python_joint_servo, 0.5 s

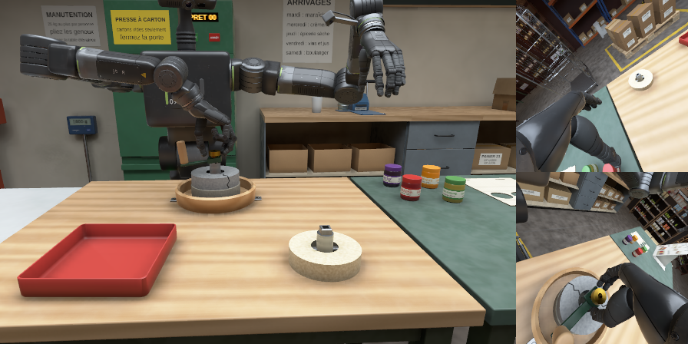R joints 100 18 -98 103 114 -50 -32, 344 87 140, 0 -1 -100, -32 95 -1, 40, tips 15 19 124, 24 74 125, 7 75 125, -10 41 63, -21 39 58. L joints 62 74 -21 100 75 -94 15, 452 463 298, 0 0 -100, -100 0 0, 96, tips 15 12 123, 21 -106 124, 4 -106 125, -13 -107 122, -28 -104 102. Torso joints 278. Camera 1224 105 326, -96 11 -27, 11 99 0
right.servo_j([1.750, 0.307, -1.714, 1.796, 1.988, -0.879, -0.562])
right.gripper.move(0.040)
right.move_thumb(0.015, 0.019, 0.124)
right.move_index(0.024, 0.074, 0.125)
right.move_middle(0.007, 0.075, 0.125)
right.move_ring(-0.010, 0.041, 0.063)
right.move_little(-0.021, 0.039, 0.058)
left.servo_j([1.087, 1.286, -0.371, 1.737, 1.315, -1.644, 0.262])
left.gripper.move(0.096)
left.move_thumb(0.015, 0.012, 0.123)
left.move_index(0.021, -0.106, 0.124)
left.move_middle(0.004, -0.106, 0.125)
left.move_ring(-0.013, -0.107, 0.122)
left.move_little(-0.028, -0.104, 0.102)
torso.move(0.278)

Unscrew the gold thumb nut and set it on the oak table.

right.servo_j([1.988, 0.297, -1.933, 2.051, 1.367, -0.639, 0.679])
right.move_ring(-0.010, 0.040, 0.066)
right.move_little(-0.021, 0.039, 0.059)
left.servo_j([1.091, 1.283, -0.372, 1.736, 1.313, -1.647, 0.262])
